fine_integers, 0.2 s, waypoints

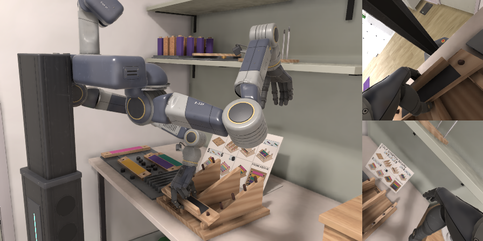R 429 -427 453, 0 0 -100, 100 0 0, 96, tips 15 -12 123, 21 106 124, 4 106 125, -13 107 122, -28 104 102. L 304 -184 69, 26 -22 -94, 92 -23 31, 49, tips 15 -13 125, 23 -77 125, 6 -77 126, -10 -43 56, -22 -41 51. Base. Camera -504 -848 604, 74 64 -21, 66 -75 2
42947,-42662,45271,-22190,-22192,-10,9600,1494,-1202,12307,2112,10563,12425,394,10632,12533,-1255,10667,12163,-2815,10435,10223,30442,-18426,6853,22292,16953,1085,4883,1451,-1330,12458,2336,-7704,12545,594,-7723,12562,-1003,-4256,5593,-2176,-4133,5087,0,0,0

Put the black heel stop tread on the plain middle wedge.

42938,-42673,45273,-22186,-22187,-10,9600,1492,-1200,12307,2112,10562,12425,393,10631,12533,-1256,10666,12164,-2815,10434,10224,30539,-18526,6791,22287,16952,1089,3396,1551,-2630,12258,2336,-7104,12445,594,-7023,12362,-1051,-4207,5633,-2128,-4111,5144,20,-6,0
